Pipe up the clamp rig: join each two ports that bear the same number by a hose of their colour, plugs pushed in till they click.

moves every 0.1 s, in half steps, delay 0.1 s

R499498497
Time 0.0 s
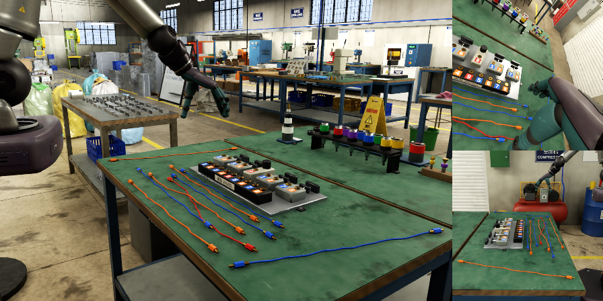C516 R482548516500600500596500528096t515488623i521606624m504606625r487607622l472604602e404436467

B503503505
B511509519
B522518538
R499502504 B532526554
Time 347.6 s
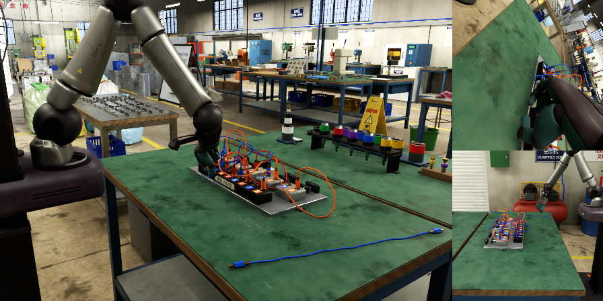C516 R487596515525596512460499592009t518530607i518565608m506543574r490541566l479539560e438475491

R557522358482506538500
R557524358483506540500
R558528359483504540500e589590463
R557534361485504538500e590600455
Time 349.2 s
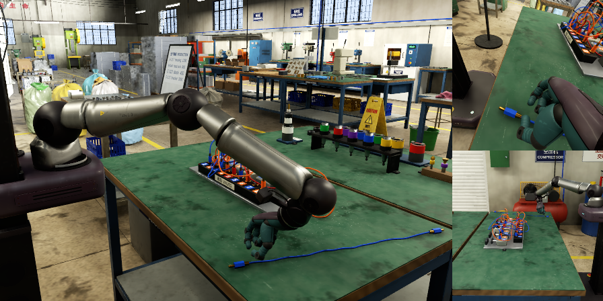C516 R513621447461591488469499595009t518530607i518565608m506543574r490541566l479539560e476536465

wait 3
R497498503
R495498504
hold
hold
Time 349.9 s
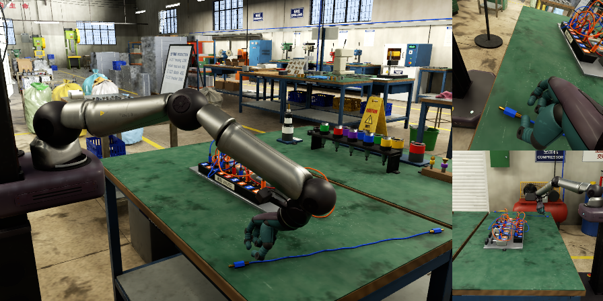C516 R513621447461591488469500595009t518530607i518565608m506543574r490541566l479539560e476536465

hold
hold
R486516493499502498500
R476534489499504498500
R474546487
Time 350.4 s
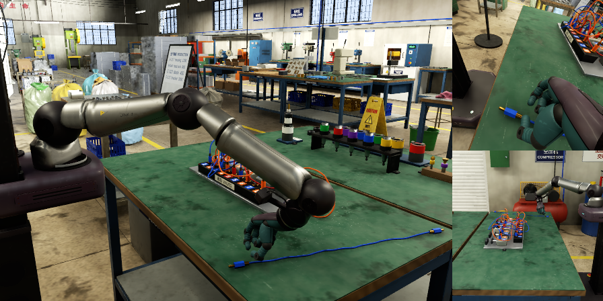C516 R512623446461591488470500595009t518530607i518565608m506543574r490541566l479539560e476536465

R480544491
R489530496
R494516499
hold
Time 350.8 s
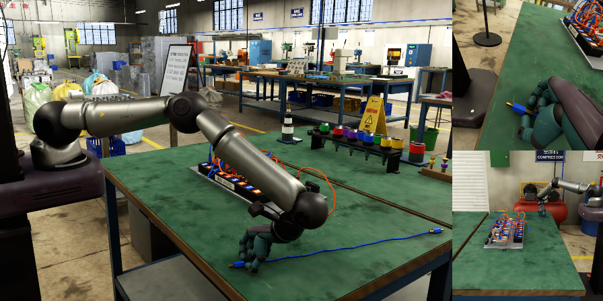C516 R509628445461591488471500596009t518530607i518565608m506543574r490541566l479539560e476538464

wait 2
Rt499505500i500495500
hold
Ri501495500
Rt500502500i501495500
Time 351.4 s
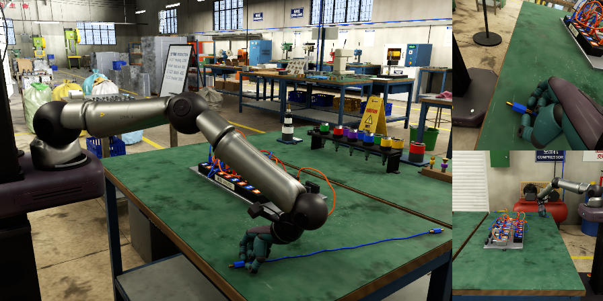C516 R509628445461591488471500596003t518533607i518561608m506543574r490541566l479539560e476538464

Ri501495500
Rt500497500i500495500
Rt500498499i500499499
Rt500501498i500498498m500500498r500500499l500500498
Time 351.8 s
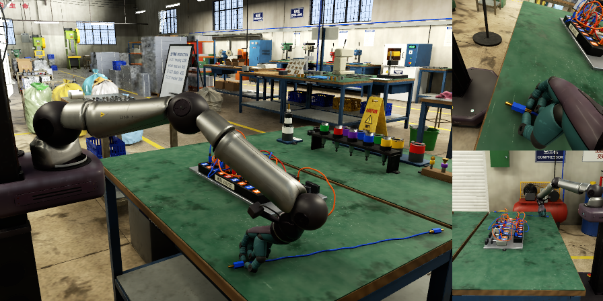C516 R509629445461591488471500596001t518533606i519556608m506543574r490541566l479539560e476538464

Rt500504498i500497498m501500497r500500497
Rt500504499l501500497
Rt500502500i500498500m500500497r500500497
Rt500501500m500500497r500500497l500500498
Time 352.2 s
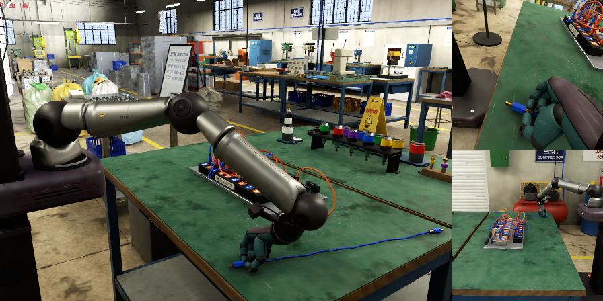C516 R509629445461591488471500596000t518534605i519556607m507543571r490541563l479539557e476538464

R497498500l500501498
Rm500501498r500501498
hold
Rt500502499i501497499r500501500
R497498500
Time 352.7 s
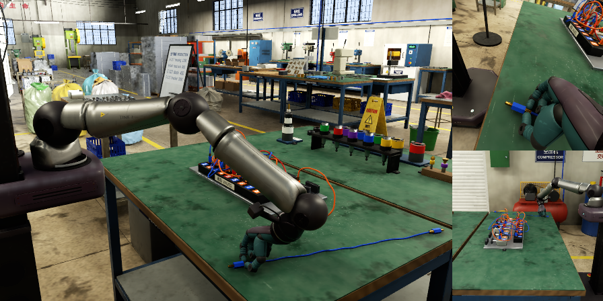C516 R509629445461591488471500596000t518534606i519556608m507544568r490541560l479540555e476538464

R497492500
R497484500
R498478501
R498474501e497482497
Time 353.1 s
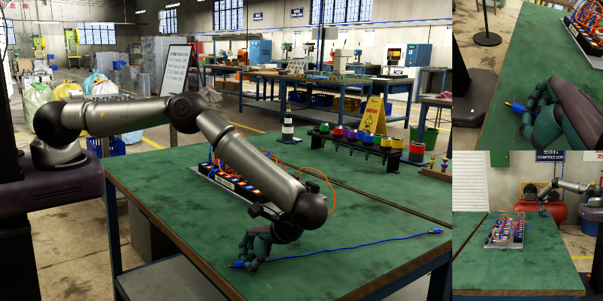C516 R509628445461591488471500596000t518534606i519555608m506544568r490541560l479540555e476537465

R498474501
R497476500
R497482500
hold
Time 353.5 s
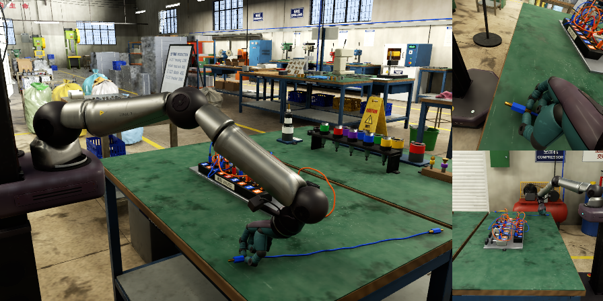C516 R509624445461591488471500596000t518534606i519555608m506544568r490541560l479540555e475534464

hold
hold
hold
R474488487t500505498i500495497m500500501
R449476469t501509496i501491495m500500499r499500499
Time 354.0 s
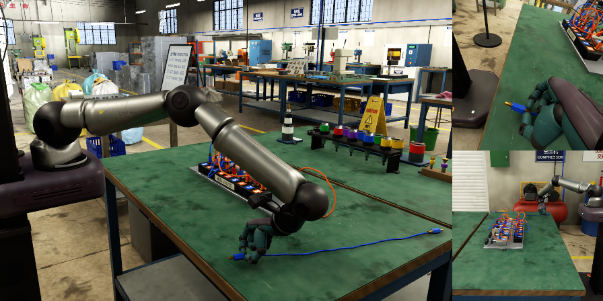C516 R509623445461591488471500596000t518534606i519555608m506544568r490541560l479540555e475533465

R417464449t501512494i502489493m500500498r499501498l500501498
R398456436m500500497r500501497
R384454427t501513493m500500497l500501498e473418486
R380454425i501490495r500501498l500501498e469422478
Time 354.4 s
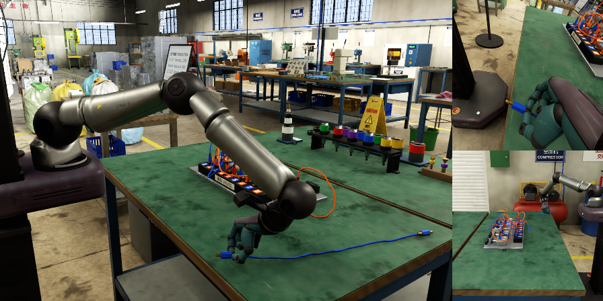C516 R498618438462592488471500596000t517536606i520553607m507544565r490542558l479541553e472522464

R374460422t502514492i502488493m500501498r500501498e467430473
R374466422t503516491i502486491
R371472422t504519489i502484489e477460478
R371478422m500500499e483474483
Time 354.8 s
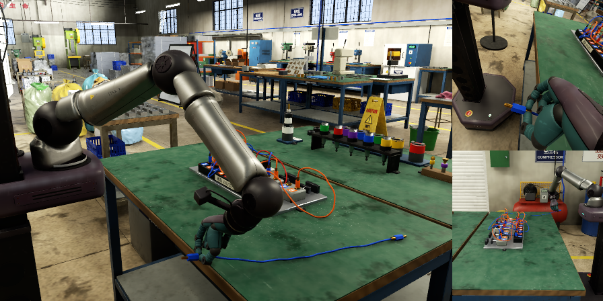C516 R479612426462592488471500596000t517537606i519553607m507545563r490543556l478542551e467512460

R371482422t503514492i503487492r499500499l500500499e488486482
R370486420t502512494i502489494e493498482
R370486420e495504478
R370488420e502518477
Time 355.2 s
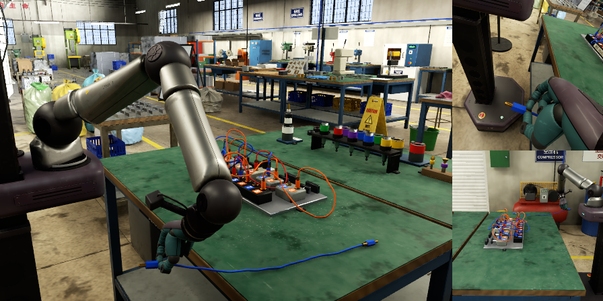C516 R459610413462592488471500596000t517537606i519554608m507545562r490543556l478542550e466510457

R372488419e500522469
R372488419e503532466
R373486420e499532457
R371488422e499542454
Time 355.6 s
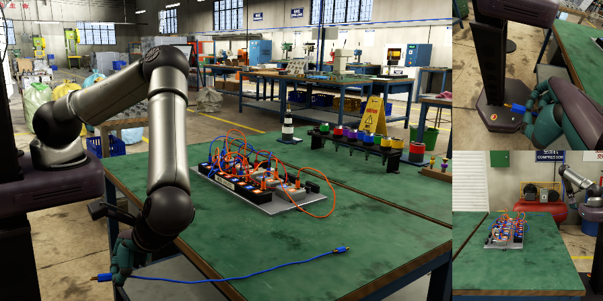C516 R440608401462592488471500596000t516537606i520554608m507545562r489543555l478542550e466514452

R371488422e490538444
R374486425e487540440
R387476440500500497500e485526450
R414464464502498493500e485502469
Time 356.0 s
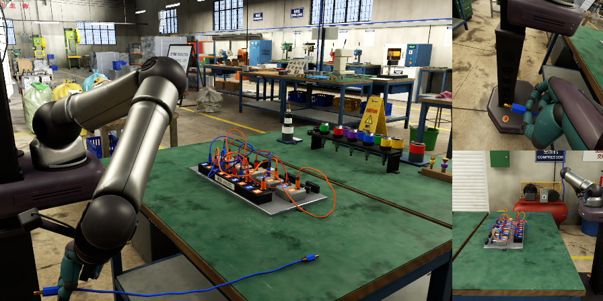C516 R420606389462592489471500596000t516537606i520554608m507545562r489543555l478542550e464520444

R470458511504498489500
R529456551504498486500
R574458581505498483500
R594460596505498483500
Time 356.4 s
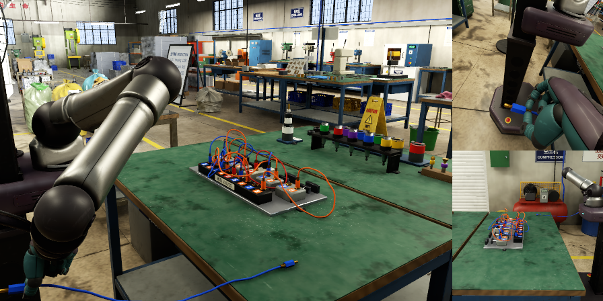C516 R416601390467594490470500595000t516537606i520554608m507545562r489543555l478542550e464514448

R601462601505498483500
R602462600506498485500t503515491i502486491
R602462600507498484500t503517489i502484489
R602462600507498484500t504520487i503482487
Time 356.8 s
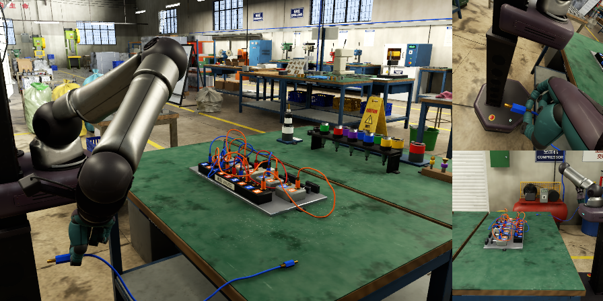C516 R432595405475597491469501595000t516537606i519553608m507545562r489543555l478542550e465505463

R601462601507498484500t504522485i504480485
R601462601507498484500t504521486i504481486e472442577
R601462601507498484500t504522486e466442569
R602462600506498482500t504519488i504482488
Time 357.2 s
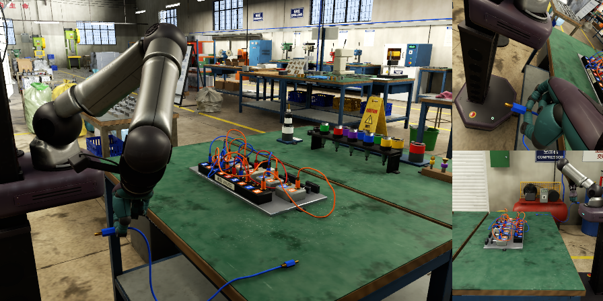C516 R449589420484599494468500595000t516537606i519553608m507545562r489543555l478542550e461497476

R602462600506498482500
R601462601506500482500i504482487
R598466604508498481500
R594470609509498480500t504520488
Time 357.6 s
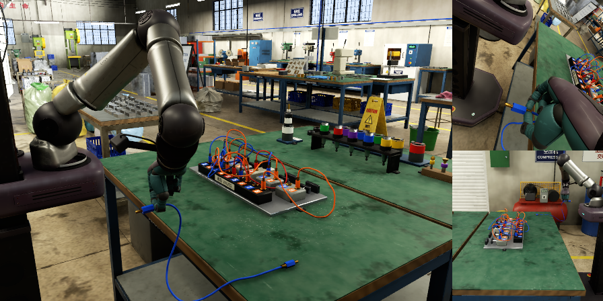C516 R465584435493600497467500594000t516537606i519553608m507545562r489543555l478542550e456490486

R587478615511496476500t505522486i505480485
R577488623511496473500t504520488i504482487
R564498629513496469500t504518489i504484489
R556506632513496466500t504520487i504482487
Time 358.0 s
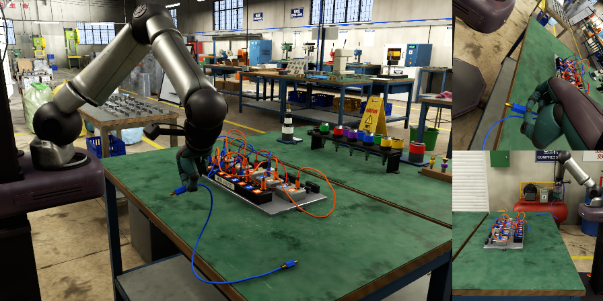C516 R480581453505600502465500594000t516537606i519553608m507545562r489543555l478542550e451485494

R549510636515494465500t505522485i505480485
R546512635515494462500t505524483i505478482
R546514635517494460500t506525482i506477481
R545514634519494456500
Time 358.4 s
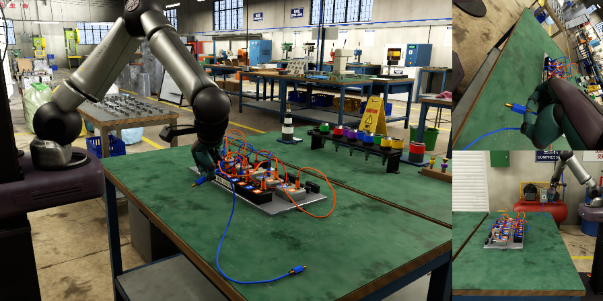C516 R489582475524597509462500593000t516537606i519553608m507545562r489543555l478542550e444481500

R544514629520492455500
R541514626522492454500
R541514619522492454500
R539514618523492453500
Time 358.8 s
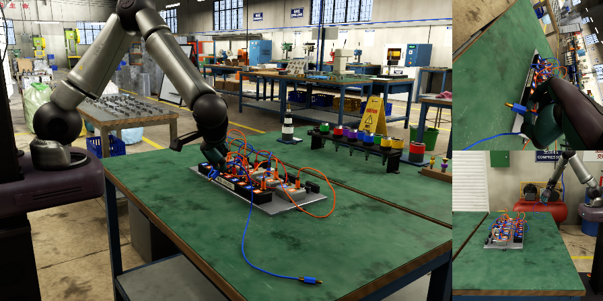C516 R497585495545587520459500591000t516537606i519553608m507545562r489543555l478542550e440479503

R540514615523492453500
R538514613523492453500
R538514613524492454500e525526524
R538514613526492453500
